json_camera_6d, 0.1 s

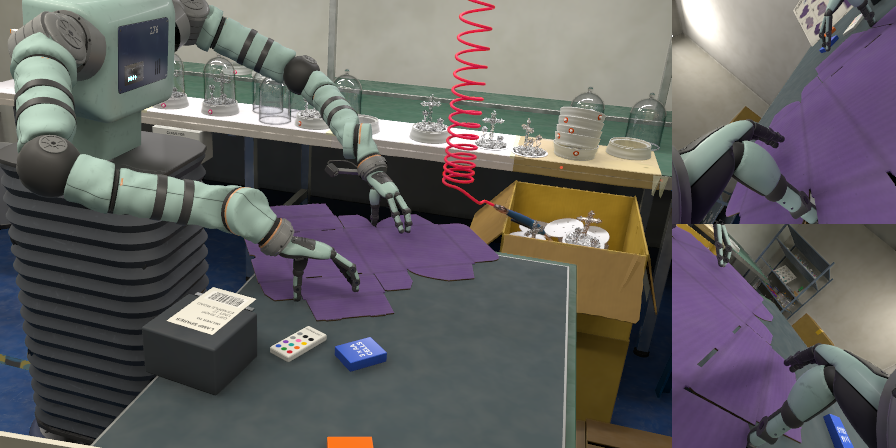R -18 111 1182, 23 90 38, 97 -22 -7, 81, tips 13 -10 103, 18 89 104, 3 89 105. L 109 4 1462, 11 98 18, -56 -9 83, 81, tips 12 11 103, 18 -88 105, 3 -90 105. Base. Camera 1416, 4 -92 -39
{"right": {"position": [-0.018, 0.111, 1.182], "rotation": [-0.024, -0.382, 0.924, 0.974, -0.219, -0.065], "gripper": 0.081, "thumb": [0.013, -0.010, 0.103], "index": [0.018, 0.089, 0.104], "middle": [0.003, 0.089, 0.105]}, "left": {"position": [0.109, 0.004, 1.462], "rotation": [-0.825, 0.187, -0.534, -0.556, -0.090, 0.826], "gripper": 0.081, "thumb": [0.012, 0.011, 0.103], "index": [0.018, -0.088, 0.105], "middle": [0.003, -0.090, 0.105]}, "base": [0.000, 0.000, 0.000]}

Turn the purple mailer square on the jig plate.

{"right": {"position": [-0.055, 0.105, 1.194], "rotation": [-0.050, -0.392, 0.919, 0.972, -0.229, -0.045], "gripper": 0.081, "thumb": [0.014, -0.011, 0.103], "index": [0.018, 0.088, 0.104], "middle": [0.003, 0.089, 0.105]}, "left": {"position": [0.113, 0.008, 1.452], "rotation": [-0.823, 0.188, -0.535, -0.557, -0.090, 0.825], "gripper": 0.081, "thumb": [0.013, 0.011, 0.103], "index": [0.018, -0.089, 0.105], "middle": [0.003, -0.090, 0.105]}, "base": [0.000, 0.000, 0.000]}
